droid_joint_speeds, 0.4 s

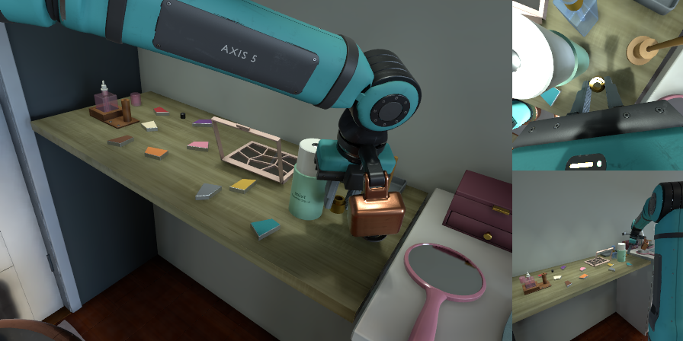R joints 35 8 99 16 70 95, 653 -347 64, 19 18 -97, 70 -71 0, 26. Camera 176 -579 409, 64 58 -50, 70 -71 7

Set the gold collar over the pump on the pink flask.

[-0.04, 0.00, -0.49, -0.03, 0.65, -0.52, 1.00]
